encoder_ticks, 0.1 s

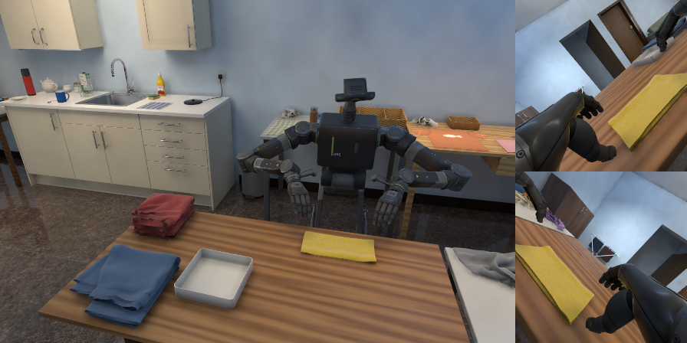R joints 64 54 -58 120 28 -49 49, 570 -149 98, 46 19 -87, 80 34 50, 69, tips 15 5 125, 21 89 126, 4 89 126, -13 89 122, -27 89 109. L joints 66 54 -61 121 25 -50 54, 568 142 98, 47 -19 -86, -80 32 -51, 68, tips 15 -5 125, 21 -88 126, 4 -88 126, -12 -89 122, -28 -90 109. Torso joints 182. Base. Camera 1762 -29 843, -88 -23 -42, -24 97 -2
2777,2667,1386,3415,2370,1491,2608,69,15,5,125,21,89,126,4,89,126,-13,89,122,-27,89,109,2800,2665,1349,3425,2333,1481,2661,68,15,-5,125,21,-88,126,4,-88,126,-12,-89,122,-28,-90,109,182,0,0,2048

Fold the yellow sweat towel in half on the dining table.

2827,2654,1351,3370,2474,1527,2508,73,15,2,125,21,90,126,4,90,126,-13,91,122,-28,93,108,2762,2671,1361,3456,2272,1486,2695,65,15,-9,125,21,-87,126,4,-87,126,-13,-88,122,-28,-90,109,182,0,0,2048
